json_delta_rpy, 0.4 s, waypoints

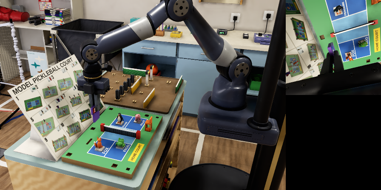R 551 302 153, 0 0 -100, -100 3 0, 7. Base. Camera 120 1118 656, 25 -86 -44, -96 -29 1

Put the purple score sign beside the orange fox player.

{"arm": {"position": {"x": 13.6, "y": 51.0, "z": -49.3}, "rotation": {"roll": 0.3, "pitch": -0.2, "yaw": 0.0}, "grip": 0.00}}
